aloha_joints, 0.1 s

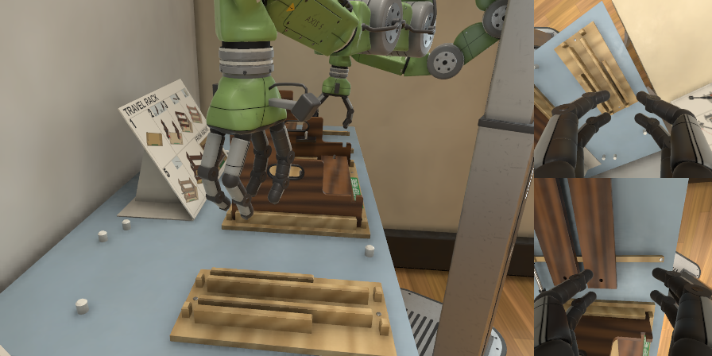R joints -13 -35 70 69 140 123 -59, 424 -104 114, 7 7 -100, -86 -50 -10, 82, tips 18 -49 147, 18 49 146, -18 49 146, -18 -49 147. L joints 91 24 59 24 128 137 -53, 75 741 245, 0 0 -100, 1 100 0, 36, tips 18 26 146, 18 -26 147, -18 -26 147, -18 26 147. Torso joints 754. Base. Camera -222 1093 458, 56 -73 -38, -79 -61 0
[1.580, 0.422, 1.028, 0.421, 2.239, 2.386, -0.919, 0.28, 0.018, 0.026, 0.146, 0.018, -0.026, 0.147, -0.018, -0.026, 0.147, -0.018, 0.026, 0.147, -0.225, -0.618, 1.227, 1.204, 2.452, 2.140, -1.036, 0.65, 0.018, -0.049, 0.147, 0.018, 0.049, 0.146, -0.018, 0.049, 0.146, -0.018, -0.049, 0.147, 0.754, 0.000, 0.000, 0.000]

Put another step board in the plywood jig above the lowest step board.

[1.579, 0.423, 1.027, 0.420, 2.239, 2.386, -0.919, 0.28, 0.018, 0.025, 0.146, 0.018, -0.025, 0.146, -0.018, -0.025, 0.146, -0.018, 0.026, 0.147, -0.134, -0.410, 1.186, 1.008, 2.431, 2.144, -1.134, 0.66, 0.018, -0.049, 0.147, 0.018, 0.049, 0.146, -0.018, 0.049, 0.146, -0.018, -0.049, 0.147, 0.754, 0.000, 0.000, 0.000]
